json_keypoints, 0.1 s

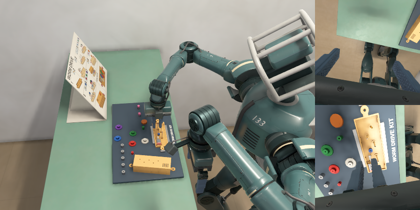R 415 -223 92, 0 0 -100, -100 -1 0, 17. L 359 208 327, 0 0 -100, 0 -100 0, 110. Base. Camera 544 720 1047, -10 -74 -66, -99 11 2
{"right": {"points": [414.6, -222.6, 211.9, 433.3, -222.4, 91.9, 396.6, -222.7, 91.8]}, "left": {"points": [358.6, 207.6, 446.8, 358.6, 142.6, 326.8, 358.6, 272.6, 326.8]}, "base": [0.0, 0.0, 0.000]}

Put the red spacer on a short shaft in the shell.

{"right": {"points": [446.0, -198.0, 215.8, 466.2, -198.6, 95.8, 426.5, -199.0, 95.7]}, "left": {"points": [359.1, 207.8, 446.6, 359.0, 142.8, 326.6, 359.1, 272.8, 326.5]}, "base": [-0.1, -0.1, 0.000]}
